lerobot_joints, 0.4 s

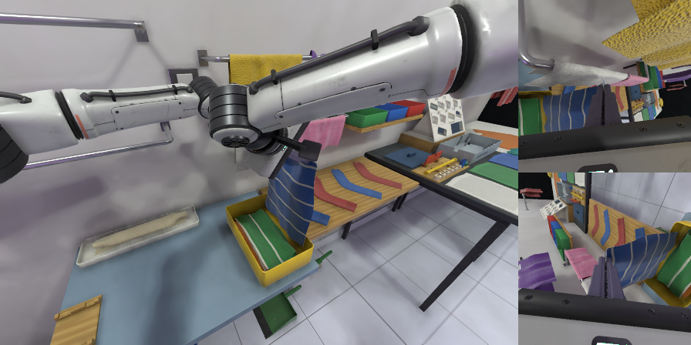R joints 129 3 -117 91 79 -96 41, 569 -109 366, 64 -54 -54, -27 51 -82, 2. L joints 108 16 -104 67 84 -34 -77, 740 -20 367, 72 -46 -51, 26 -51 82, 2. Torso joints 385. Base. Head 0 32. Camera 160 0 576, 85 0 -53, 0 -100 0
{"right_j1.pos": 128.6, "right_j2.pos": 2.6, "right_j3.pos": -116.6, "right_j4.pos": 91.1, "right_j5.pos": 79.2, "right_j6.pos": -96.3, "right_j7.pos": 40.8, "right_grip.pos": 2, "left_j1.pos": 108.0, "left_j2.pos": 16.4, "left_j3.pos": -103.8, "left_j4.pos": 66.8, "left_j5.pos": 84.3, "left_j6.pos": -33.7, "left_j7.pos": -77.2, "left_grip.pos": 2, "t1.pos": 384.7, "forward.pos": 0.0, "left.pos": 0.0, "turn_left.pos": 0.0, "pan.pos": -0.1, "tilt.pos": 31.9}

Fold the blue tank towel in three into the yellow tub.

{"right_j1.pos": 128.6, "right_j2.pos": 2.6, "right_j3.pos": -116.6, "right_j4.pos": 91.1, "right_j5.pos": 79.2, "right_j6.pos": -96.3, "right_j7.pos": 40.8, "right_grip.pos": 0, "left_j1.pos": 108.0, "left_j2.pos": 16.4, "left_j3.pos": -103.8, "left_j4.pos": 66.8, "left_j5.pos": 84.3, "left_j6.pos": -33.7, "left_j7.pos": -77.2, "left_grip.pos": 0, "t1.pos": 384.7, "forward.pos": 0.0, "left.pos": 0.0, "turn_left.pos": 0.0, "pan.pos": 0.0, "tilt.pos": 31.9}
